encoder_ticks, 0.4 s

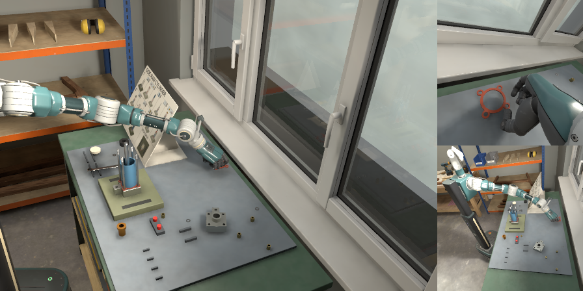R joints 56 42 107 52 -59 -40 15, 244 -847 814, 25 -12 -96, -40 -92 1, 17, tips 17 24 107, 17 69 107, 6 44 75, -10 40 66, -22 39 60. Torso joints 704. Base. Camera -1251 -705 1920, 83 -8 -56, -6 -100 6
2681,2522,3271,2640,1375,1595,2223,17,17,24,107,17,69,107,6,44,75,-10,40,66,-22,39,60,704,0,0,2048

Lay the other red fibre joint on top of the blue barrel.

2666,2524,3281,2624,1377,1613,2239,17,16,24,106,17,69,108,6,44,74,-10,41,66,-21,39,60,704,0,0,2048
